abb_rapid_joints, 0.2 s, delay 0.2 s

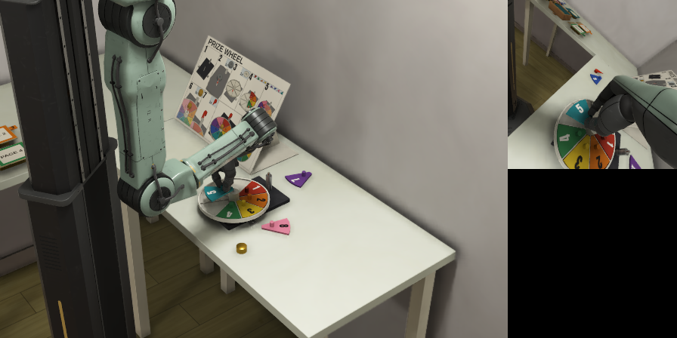R joints -62 -8 107 37 -95 -82, 120 335 104, 1 1 -100, -85 53 0, 0, tips 20 45 149, 21 70 150, 8 54 76, -13 51 68. Torso joints 811. Base. Camera 735 -1331 1367, -25 79 -56, 95 30 0
MoveAbsJ [-61.7,-8.1,107.2,36.9,-94.7,-82.2], vmax, fine, tool0;
g_MoveTo 0.0;
Set_thumb [19.6,45.0,148.5];
Set_index [21.4,70.5,149.7];
Set_middle [8.1,53.6,76.3];
Set_ring [-13.4,50.7,67.7];
Set_torso [811.0];
Set_base [0.0,0.0,0.0];

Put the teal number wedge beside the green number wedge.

MoveAbsJ [-64.3,-3.7,96.8,36.7,-99.2,-97.1], vmax, fine, tool0;
Set_thumb [20.4,52.0,146.5];
Set_index [22.4,63.3,147.6];
Set_middle [8.0,53.6,76.1];
Set_ring [-13.3,50.7,67.6];
Set_base [0.3,0.0,0.0];
